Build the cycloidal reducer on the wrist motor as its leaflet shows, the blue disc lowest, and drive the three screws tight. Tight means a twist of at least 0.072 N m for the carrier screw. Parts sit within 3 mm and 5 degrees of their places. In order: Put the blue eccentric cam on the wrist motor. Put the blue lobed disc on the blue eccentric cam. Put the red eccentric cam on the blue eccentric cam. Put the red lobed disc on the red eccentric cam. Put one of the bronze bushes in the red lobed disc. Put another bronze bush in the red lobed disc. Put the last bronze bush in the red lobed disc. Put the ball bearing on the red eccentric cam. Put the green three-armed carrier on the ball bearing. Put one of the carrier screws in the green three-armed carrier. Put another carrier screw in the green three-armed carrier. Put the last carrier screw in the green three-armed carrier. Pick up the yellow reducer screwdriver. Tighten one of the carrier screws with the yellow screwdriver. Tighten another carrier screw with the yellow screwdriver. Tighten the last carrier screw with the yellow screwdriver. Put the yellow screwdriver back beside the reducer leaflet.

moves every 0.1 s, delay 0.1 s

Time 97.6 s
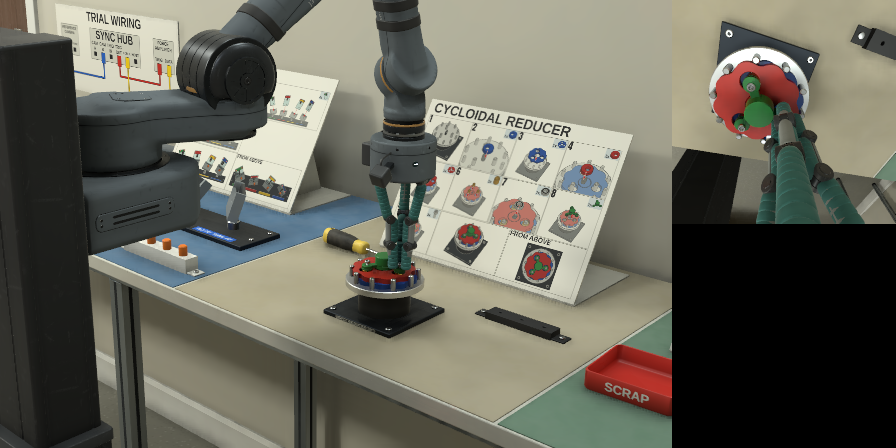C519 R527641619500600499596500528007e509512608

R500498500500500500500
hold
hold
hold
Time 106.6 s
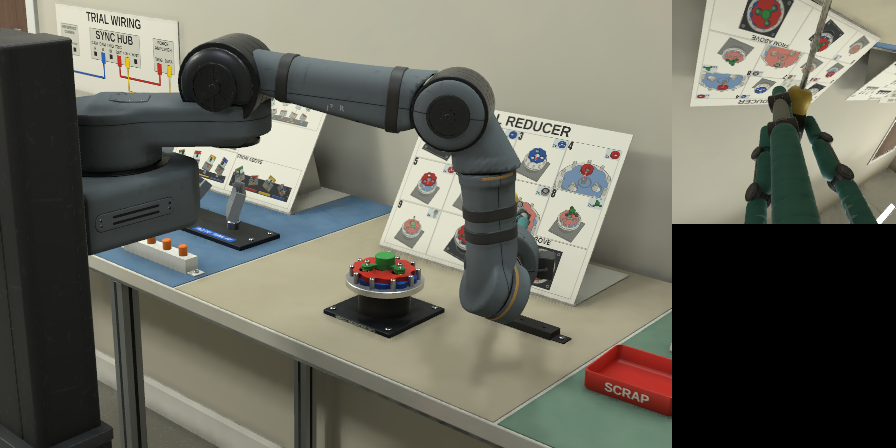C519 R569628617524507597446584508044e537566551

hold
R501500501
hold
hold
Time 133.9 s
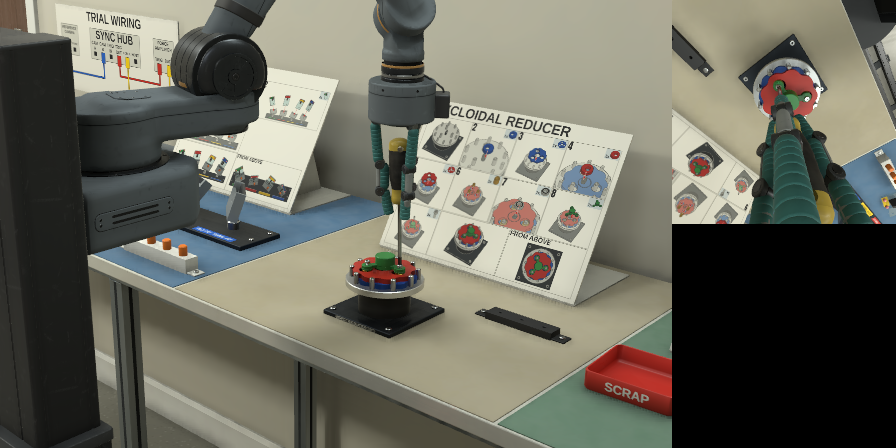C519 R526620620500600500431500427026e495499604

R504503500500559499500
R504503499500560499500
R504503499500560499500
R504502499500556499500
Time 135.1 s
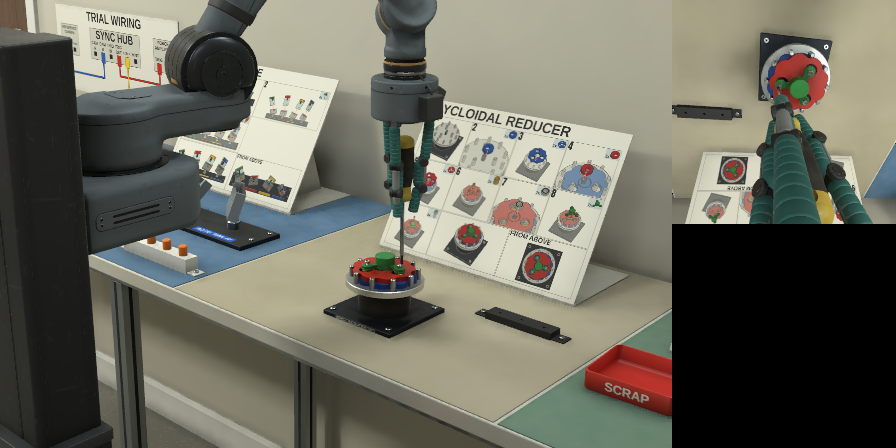C519 R527619620501600499402501481026e493499606

R498500499500441500500
R498500498500441500500
R498499498500441501500
R499499498500441501500
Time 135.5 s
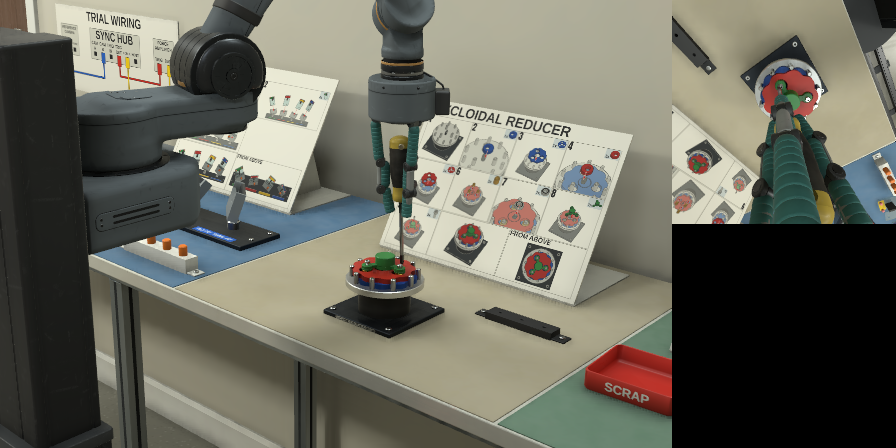C519 R526619619501600499452500412026e493498604

R500500498500441500500
R499501497500441500500
R500500497500441501500
R501499498500441501500
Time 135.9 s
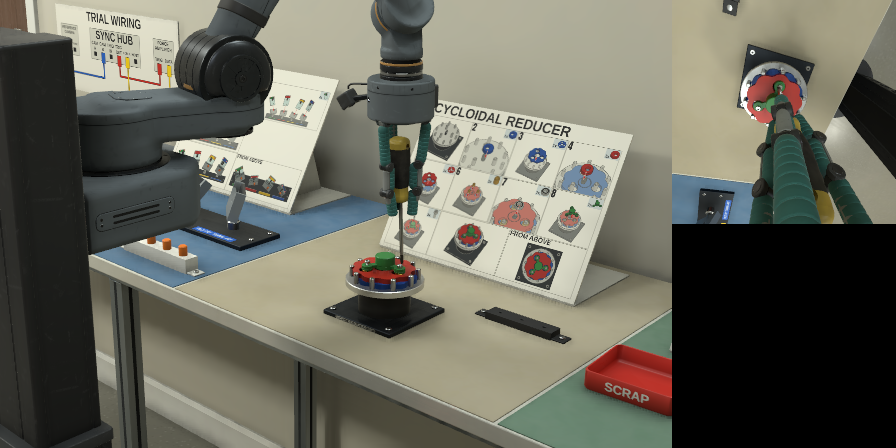C519 R526619618501600500537499407026e494498601

R502500499500442500500
R502500499499441500500
R502500499499441500500
R502500499500441500500
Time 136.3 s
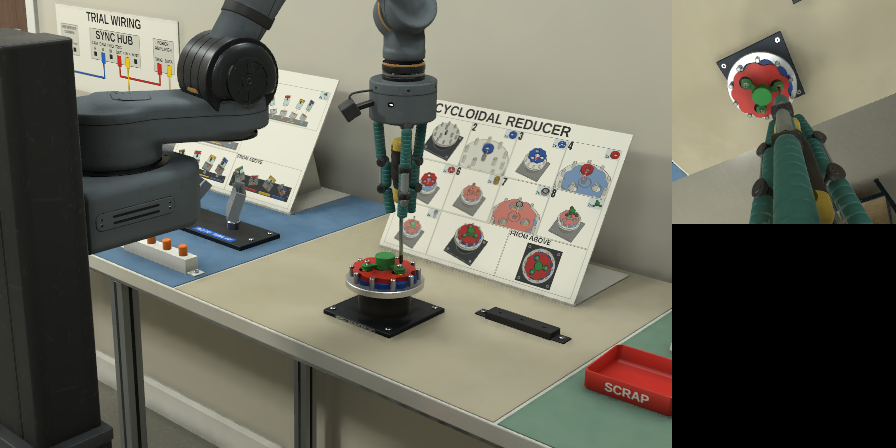C519 R527619618500600500595500469026e496499598

R502500499500441500500
R502499500500441500500
R502499501500441500500
R502500502500445500500
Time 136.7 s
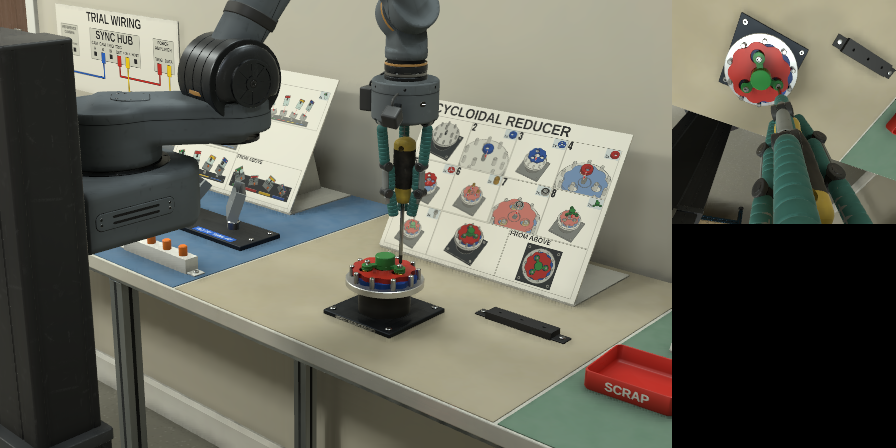C519 R527619617500600500585500553026e497499596

R501500501500465500500
hold
R500500500500498500500
hold
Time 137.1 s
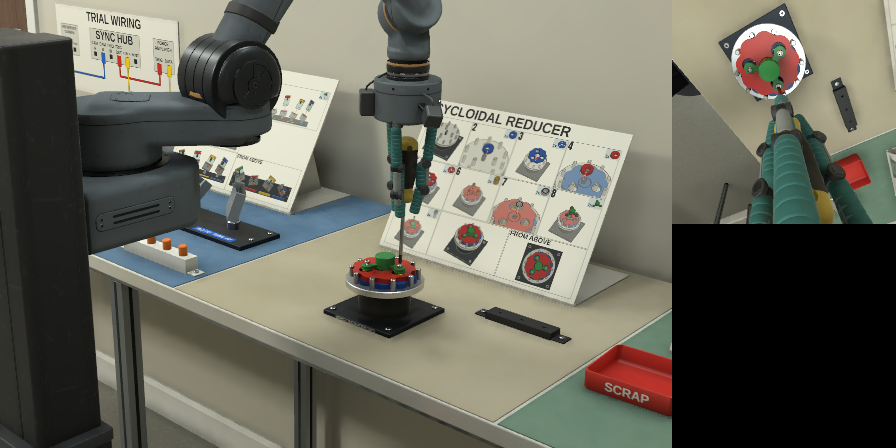C519 R528619618500600500546500589026e497500595

hold
R500501500
R500502500
R500504500
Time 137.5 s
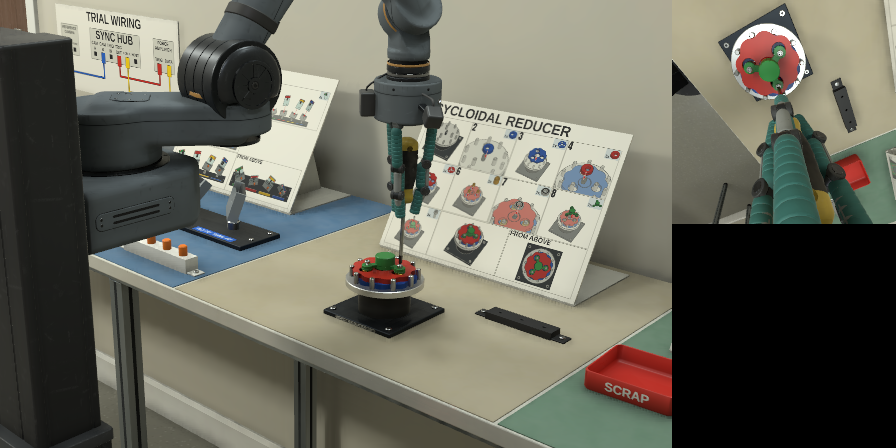C519 R528619618500600500546500589026e498500595

R500504500500504500500
R499503500500524499500
R499503499500546499500
R499503499500557500500
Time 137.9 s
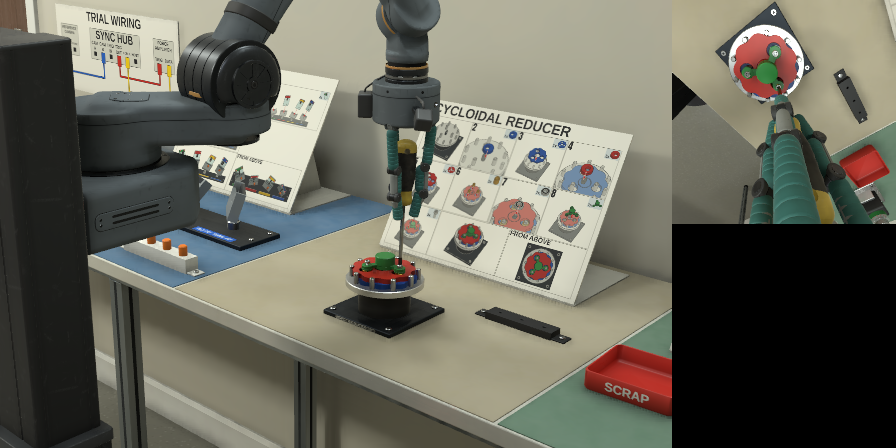C519 R528620618501600500566500575026e498500596

R499503500501560501500
R498503500501560500500
R498503501501560500500
R499503501501560500500
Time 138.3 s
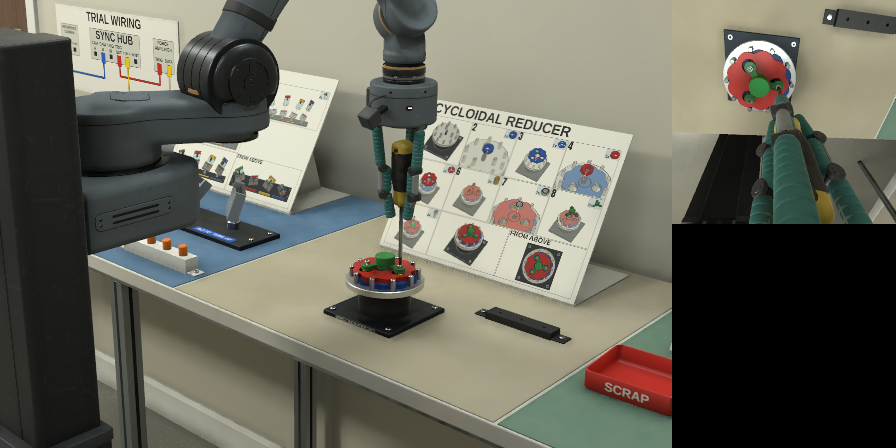C519 R526620617501600499600499498026e497499597

R499503502501560500500
R500503502501559500500
R500503503501559500500
R501503503501560500500e500501503
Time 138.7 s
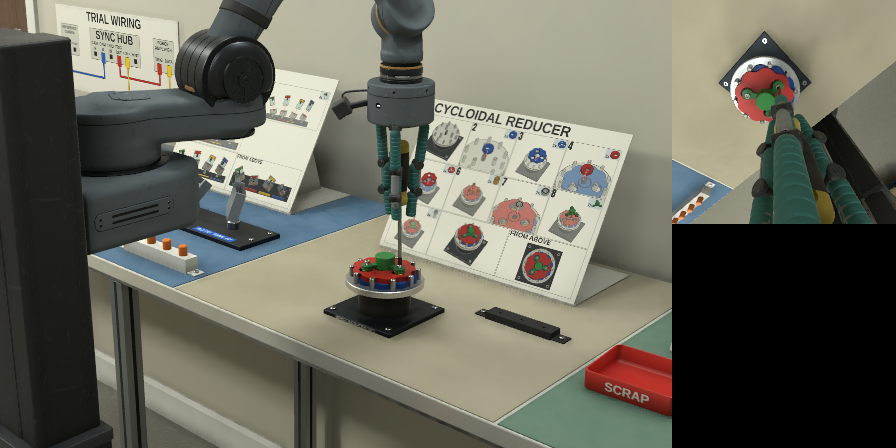C519 R526620618500600499563499422026e496499600

R501503503501560499500
R502503502501560499500
R502503502501560499500
R503503502501560499500
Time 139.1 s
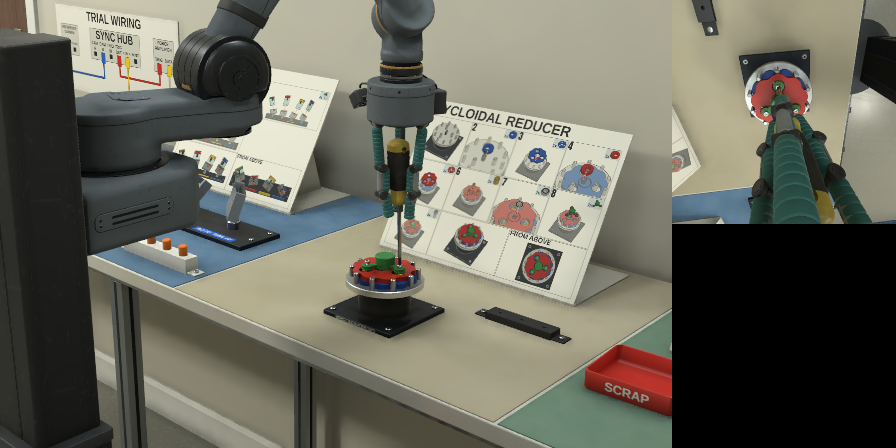C519 R526620619500600500480500402026e495499602

R503503502501560499500
R504503501501560499500
R504503501500559500500
R504503500500560500500
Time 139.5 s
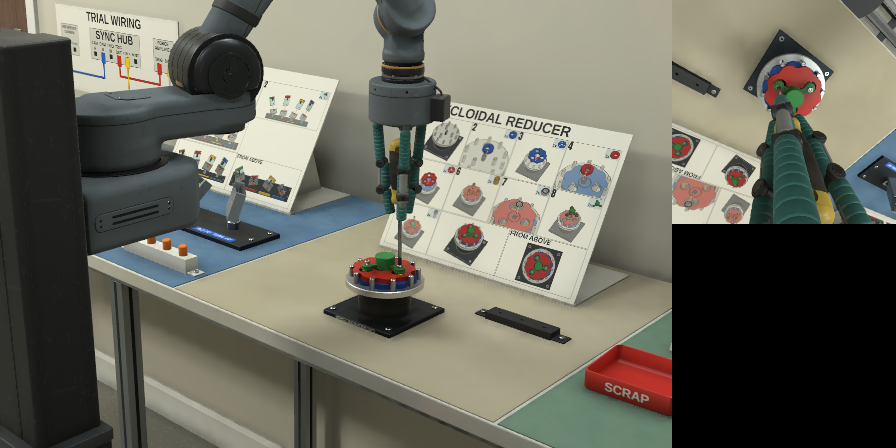C519 R526620620500600500412500453026e494499605

R504503500500560499500
R503503499500560499500
R503503499500555499500
R503500499500535499500
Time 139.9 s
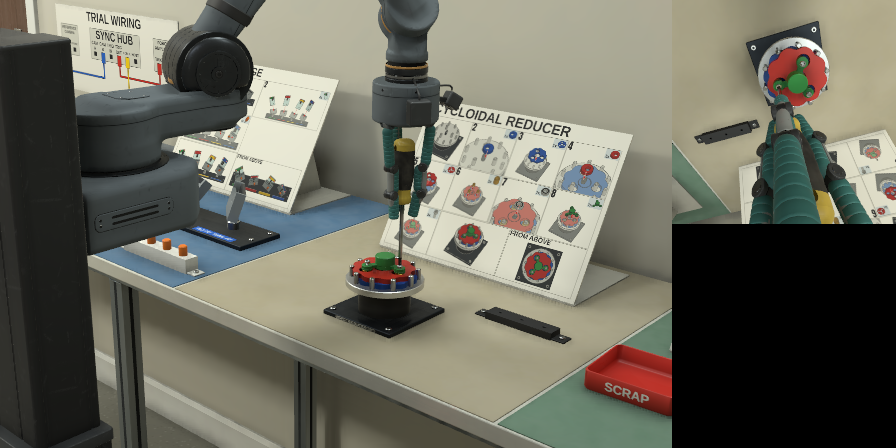C519 R527620620500600500407500538026e493500607

R502496499500510499500
R500496500500479500500
R499498501500454499500
R497500501499443500500
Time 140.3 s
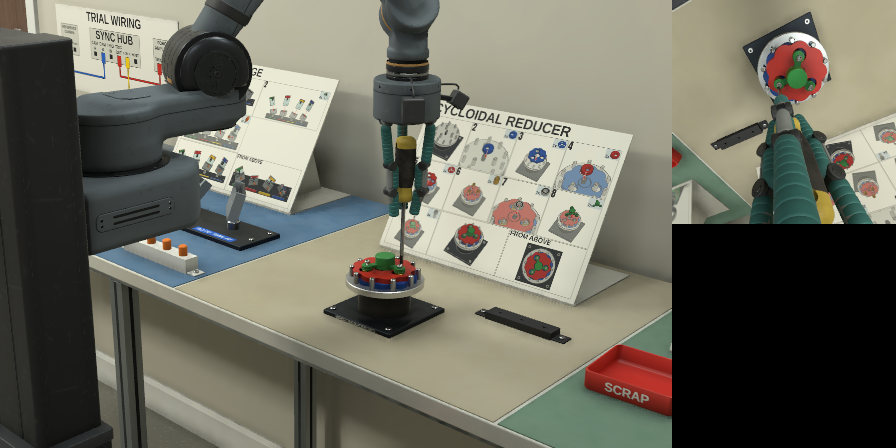C519 R528619620500600500406500535026e492500607

R497500501499442500500
R498500500500442501500
R498500499500441501500
R497500498500441501500
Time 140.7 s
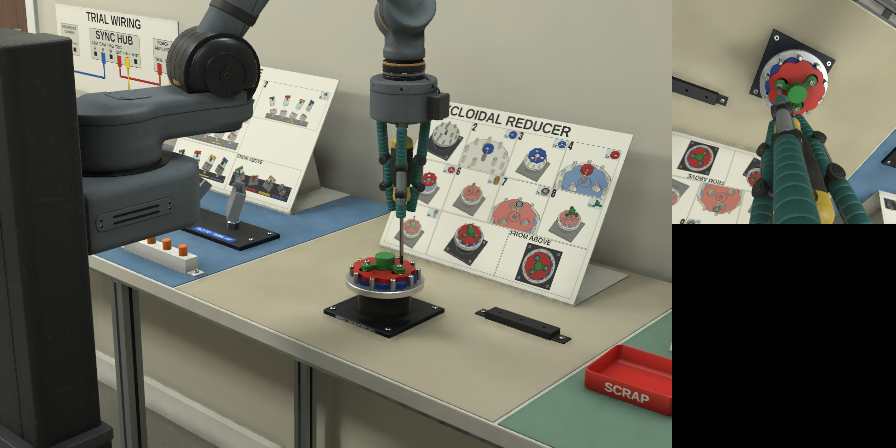C519 R527619620500600499413500451026e493499606

R498500498500441500500e504498490
R498499498500441500500
R499499497500441501500
R499500498500441501500
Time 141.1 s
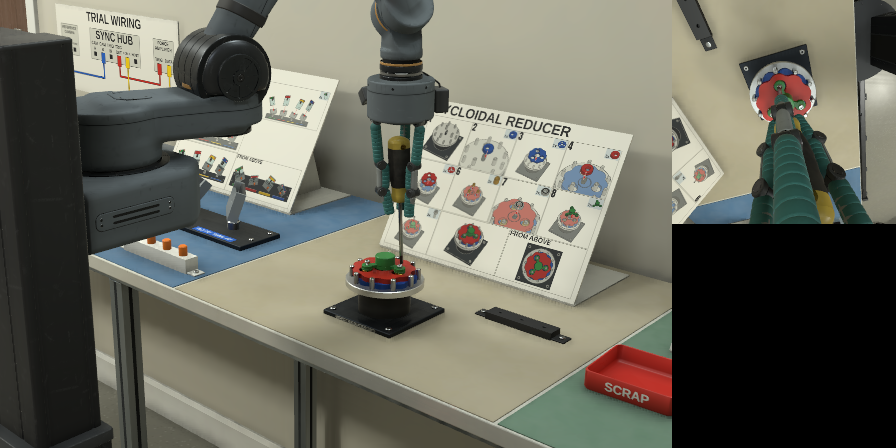C519 R526619619501600499483499401026e494498602

R500500498500441500500
R500500498500441500500
R501500497500441501500
R502500498499441501500
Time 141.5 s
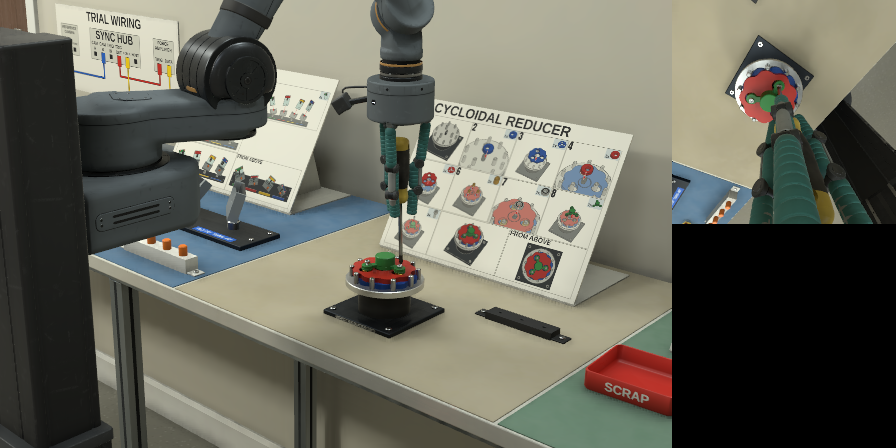C519 R526619618501600500565499424026e495498599

R502500499500441500500
R502500499500441500500
R502500499500441500500
R503500499500441500500
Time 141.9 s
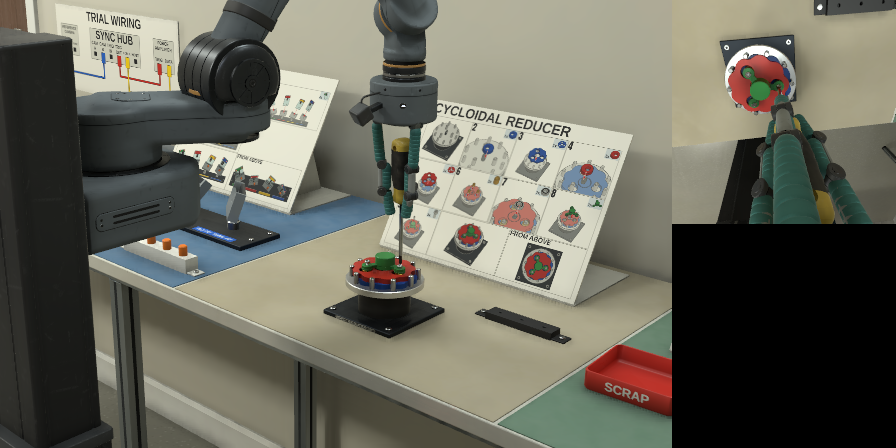C519 R527619617500600500600500502026e496499597

R503500500500442500500
R502499501499442500500
R502499502499445500500
R501500501500465500500
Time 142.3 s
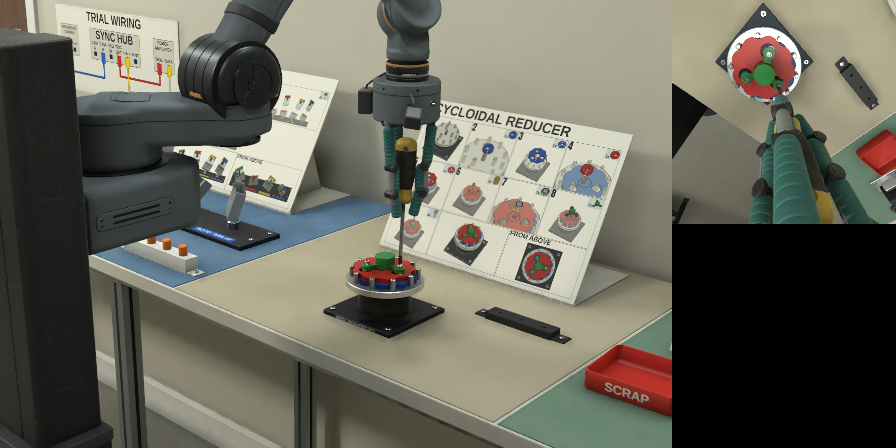C519 R528619618500600499564500577026e497500595

R500500500500487500500
hold
hold
R500501500
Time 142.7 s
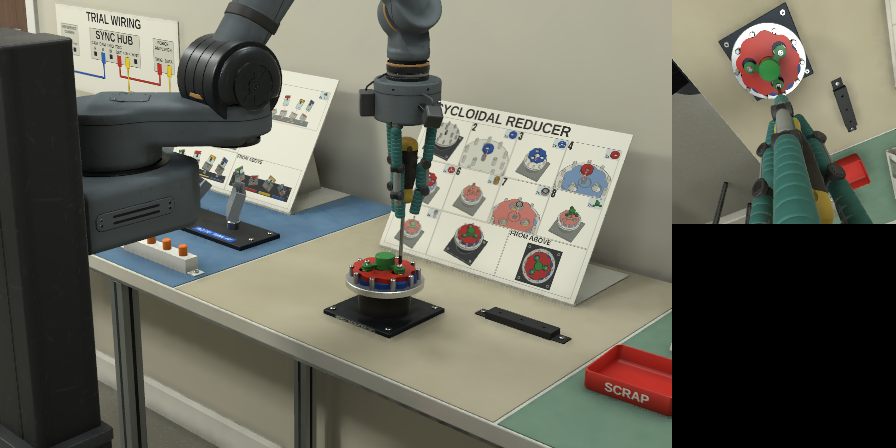C519 R528619618500600499546501589026e498500595

R500503500
R500504500
R500504500
R500503500500505500500
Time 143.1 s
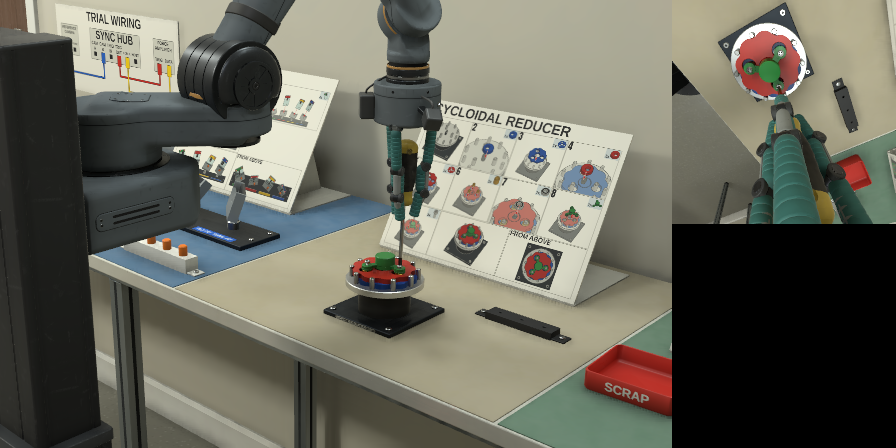C519 R528620618500600499546501589026e498501595

R500503500500512500500
R500503500500519500500
R500503499500524500500
R499503499501529500500
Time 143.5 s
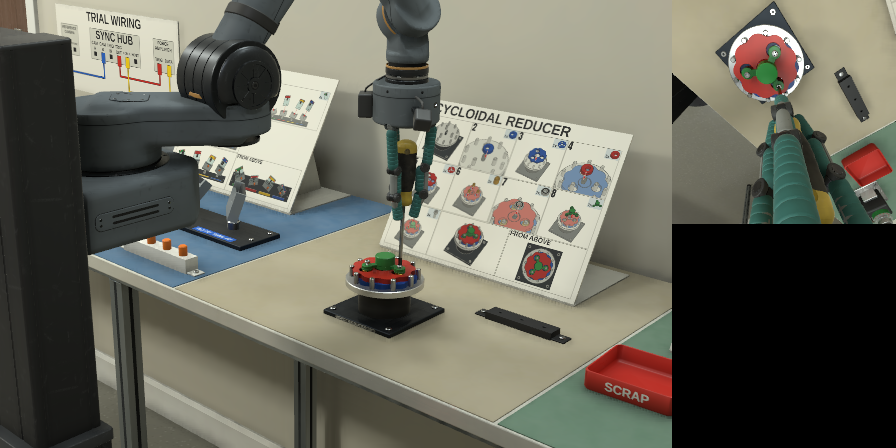C519 R528620618500600499563500577026e498501596

R499503499501533500500
R499503500500535500500
R499503501500536500500
R499503501500536500500
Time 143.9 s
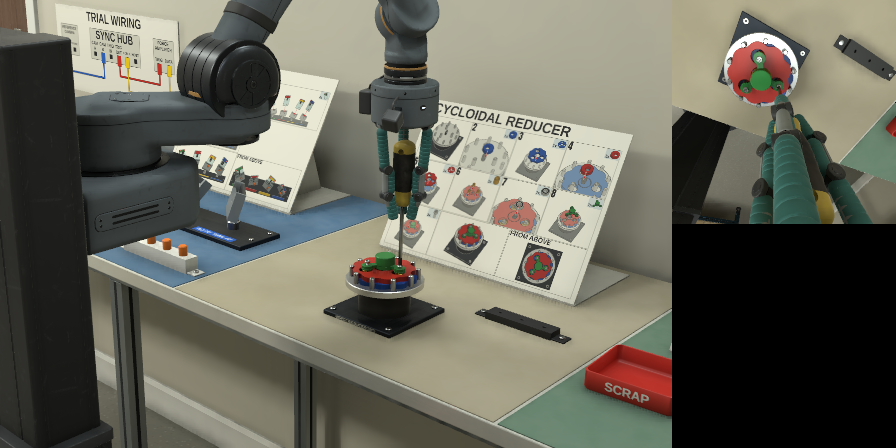C519 R527620617500600499592500539026e498500596

R500503500501536500500
R500503500501536500500
R500503501501536500500
R500503501500535500500
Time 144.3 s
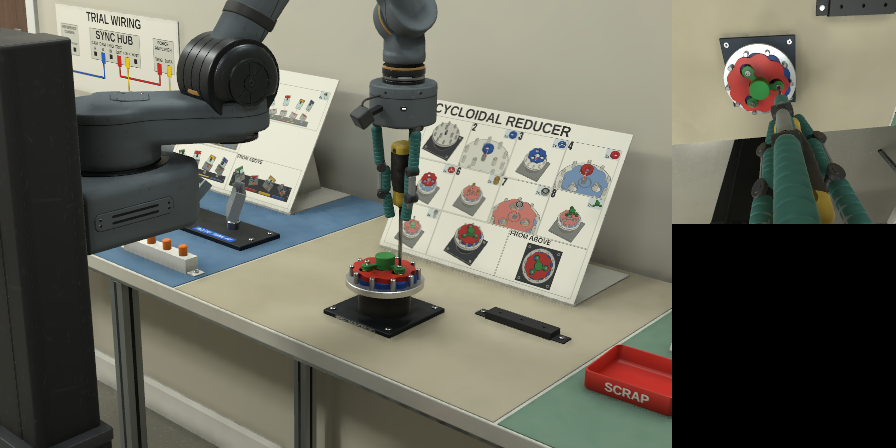C519 R526620617500600500599500487026e497500597

R500503501500535500500
R500503501500536500500
R500503501501536500500
R500503501501536499500
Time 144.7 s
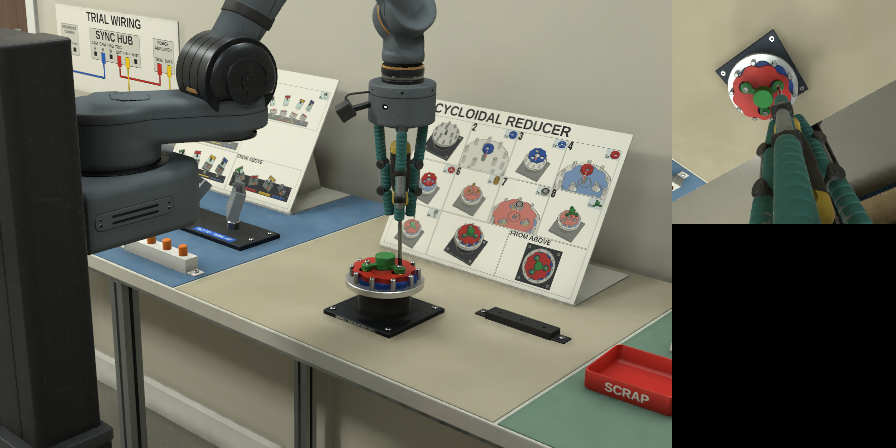C519 R526620618500600499580500440026e497499599

R501500500500494500500
hold
hold
hold
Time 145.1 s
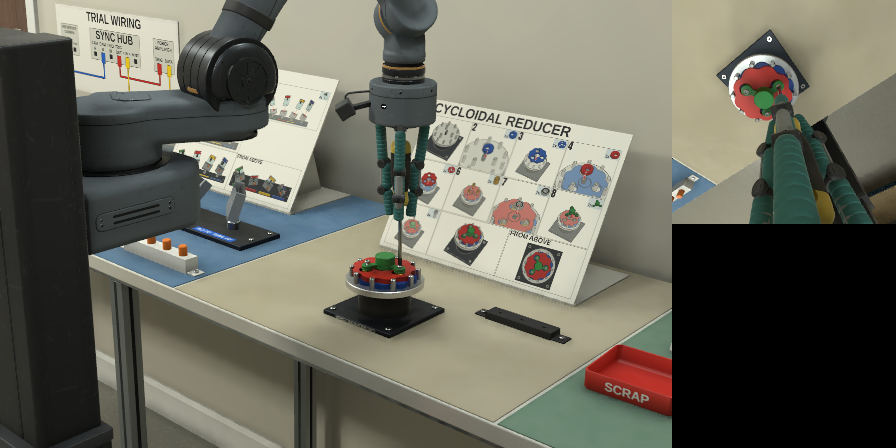C519 R526620618499600499579500439026e496499599

hold
R500501501499510499500
R500502501500518499500
R501502501500514499500
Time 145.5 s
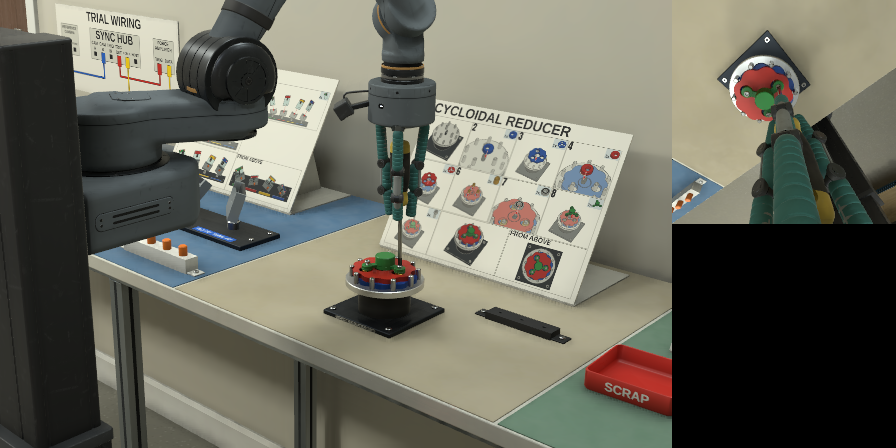C519 R526620618500600499573499432026e496499599

R501502500
hold
hold
R501502500500504499500
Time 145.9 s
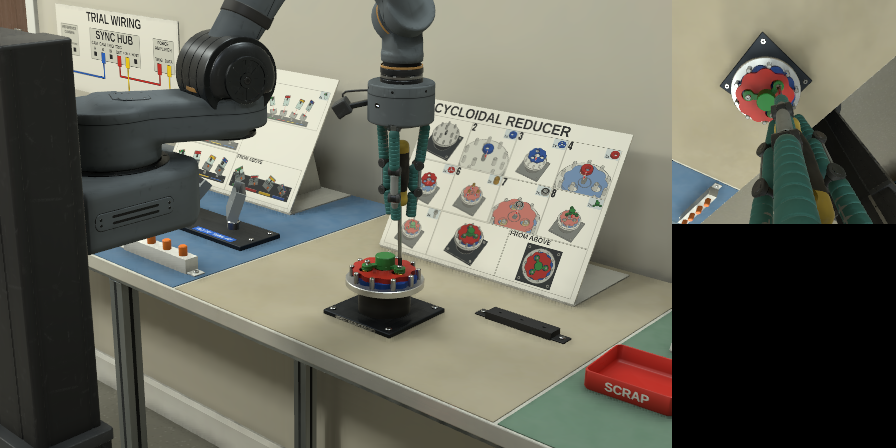C519 R526620618500600499567499426026e496499600

R501502500500507499500
R501502500500505500500
hold
hold
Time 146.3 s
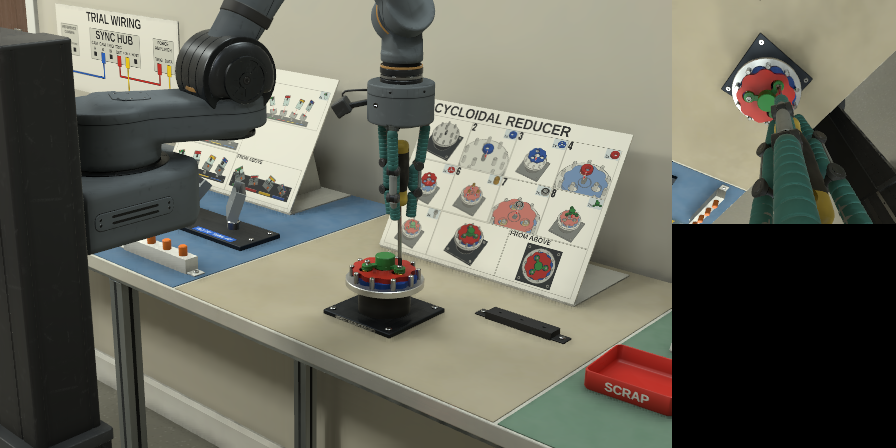C519 R526620618500600499563499422026e496499600

R501502500500501499500
hold
hold
R501498500
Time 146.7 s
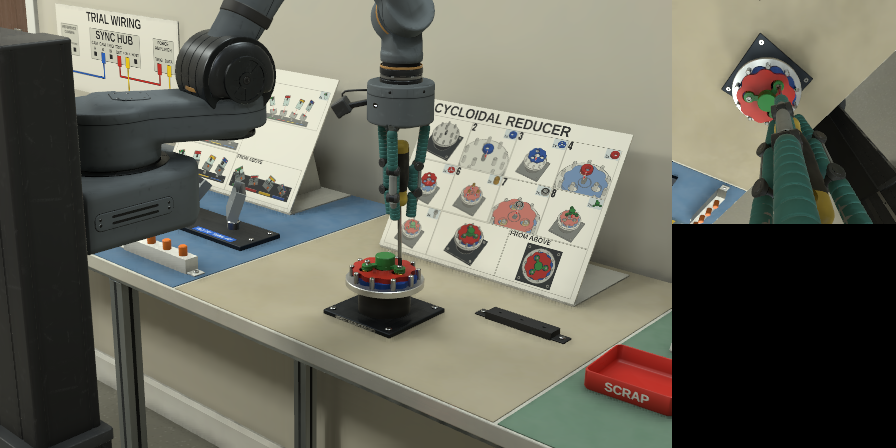C519 R526620618500600499562499422026e496499600

R501494500500500500500
R501491500500493499500
R500489500500483499500
R496491499500468499500
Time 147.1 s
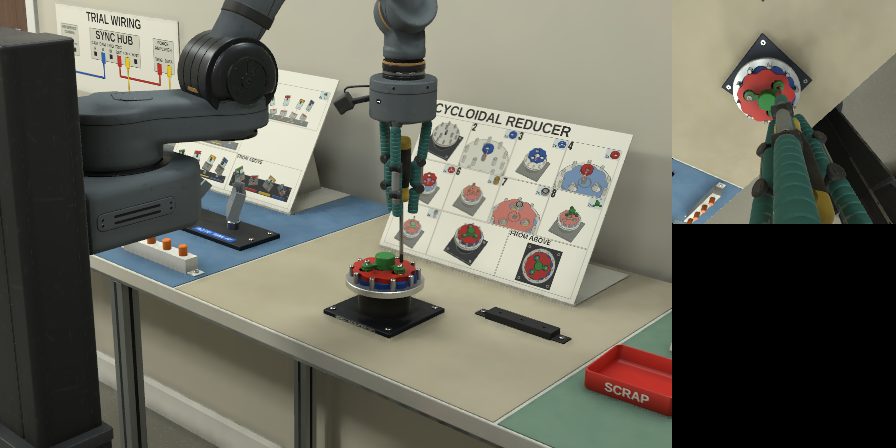C519 R526618618501600499568499427026e495498599

R494493500499456500500
R492496501499450501500
R490499501499449501500
R489500502500449501500
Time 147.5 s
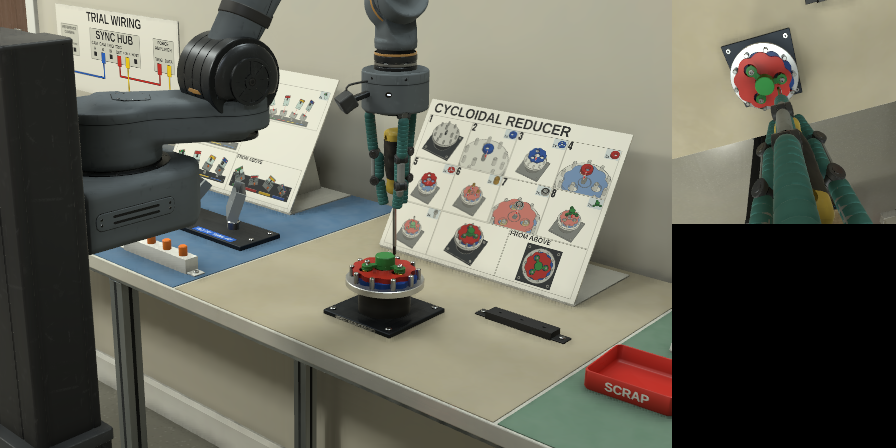C519 R523616618501600499599499483026e492497597

R489499503500449501500
R489499504499449501500
R490500504499449501500
R490502504500449501500
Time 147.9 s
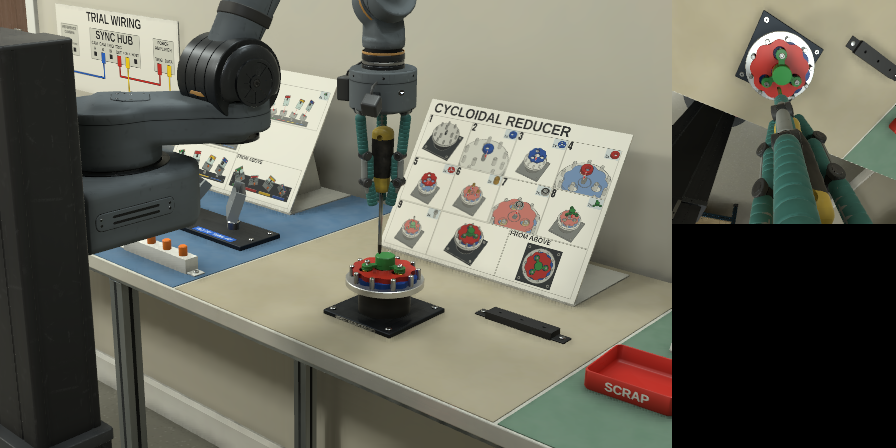C519 R519615620501600499583500556026e490496595

R490503504500450501500
R494505503500458500500
R498506502500469500500
R500504501500483500500
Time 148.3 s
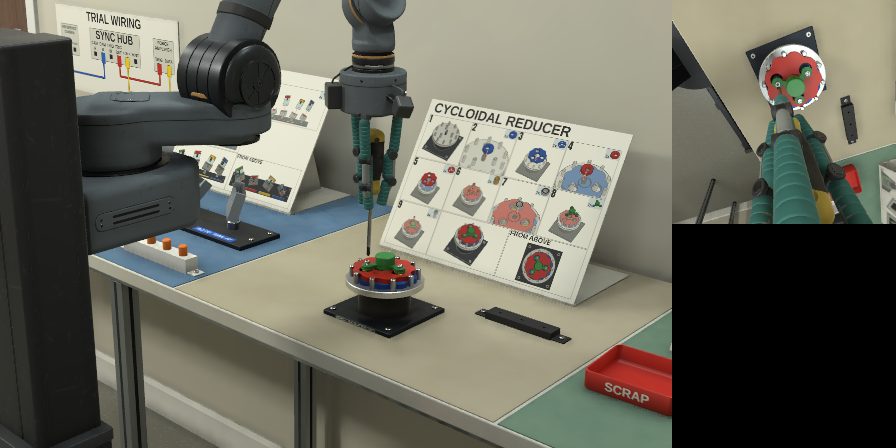C519 R515617621501600499530501595026e489497596

hold
R500500499500499500500
hold
hold
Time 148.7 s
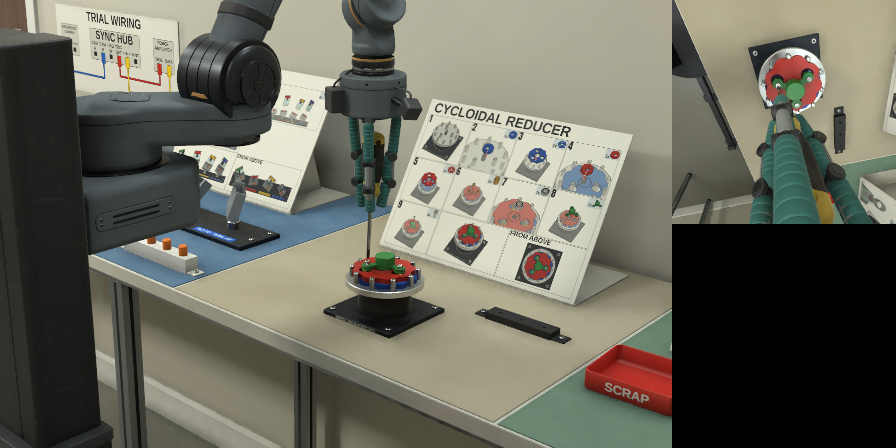C519 R516618621501600499520501598026e490497596

R500501500
R500503500
R500504500
R500504500500504500500
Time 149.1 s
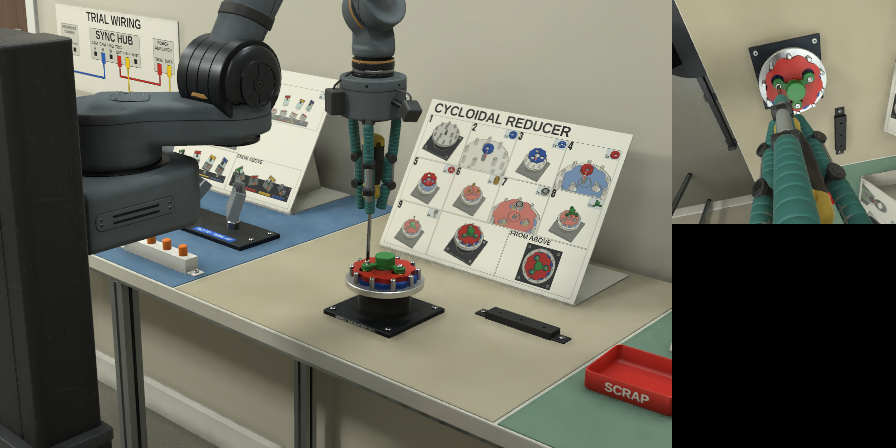C519 R516619621500600499520501598026e490498597

R500503499501524500500
R499503498500546499500
R499503499500557500500
R499502500500559500500
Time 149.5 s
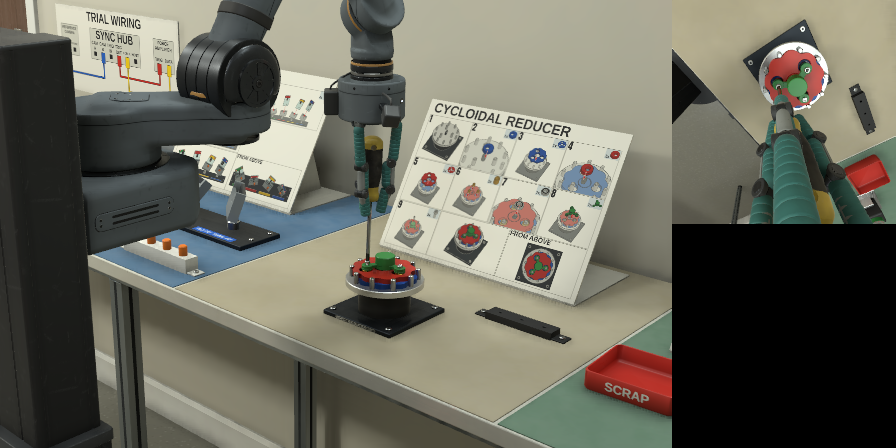C519 R515619621501600499561500579026e491497597

R499502500500560500500
R498502500501560500500
R499502500501560500500
R499502501501560500500
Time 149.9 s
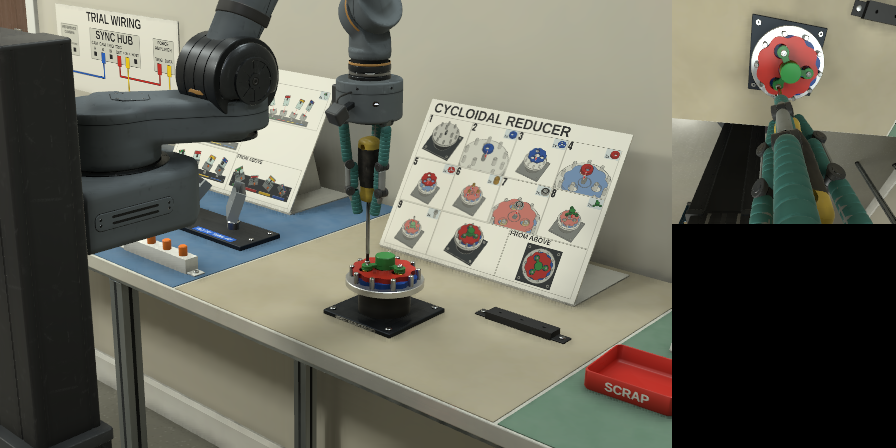C519 R514620620500600499600500503026e490497599

R499502502500559499500
R499502502500559499500
R500502502501560499500
R501502502501560499500
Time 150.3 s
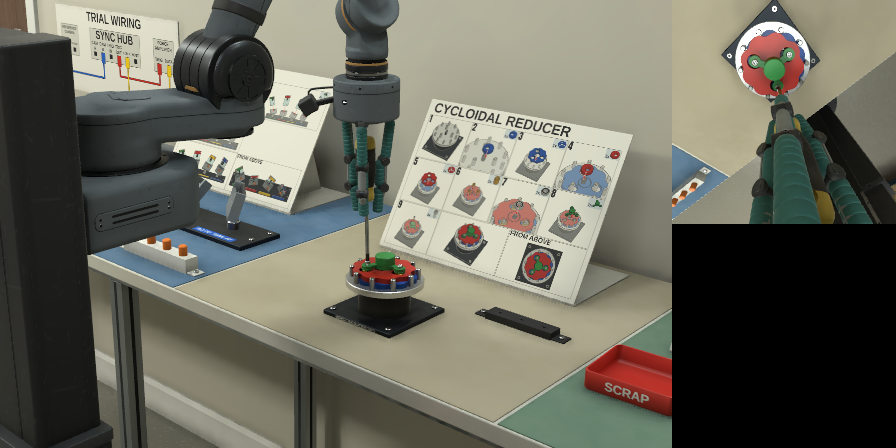C519 R513620621500600499566499425026e488496602

R501502503501559499500
R502502503501559499500
R503502502501560499500
R503502502501560499500
